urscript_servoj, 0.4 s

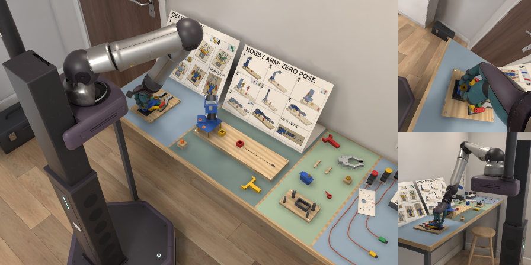R joints 35 79 32 118 -40 -7 -64, 351 118 49, 0 1 -100, 21 98 0, 12, tips 8 33 123, 24 56 125, 7 62 125, -10 41 57, -21 41 52. Torso joints 864. Base. Camera -447 -994 1248, 50 49 -72, 67 -74 -3
servoj([0.6066, 1.3848, 0.5570, 2.0624, -0.6912, -0.1304, -1.1202])
rq_move(224)
set_thumb([0.008, 0.033, 0.123])
set_index([0.024, 0.056, 0.125])
set_middle([0.007, 0.062, 0.125])
set_ring([-0.010, 0.041, 0.057])
set_little([-0.021, 0.041, 0.052])
set_torso([0.864])
set_base([0.000, 0.000, 0.0000])

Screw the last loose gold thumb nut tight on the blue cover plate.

servoj([0.6041, 1.3831, 0.5550, 2.0591, -0.6881, -0.1348, -1.1192])
rq_move(195)
set_thumb([0.009, 0.027, 0.123])
set_index([0.024, 0.064, 0.125])
set_middle([0.007, 0.069, 0.125])
set_ring([-0.010, 0.040, 0.059])
set_little([-0.022, 0.040, 0.054])
set_base([0.000, 0.000, -0.0001])
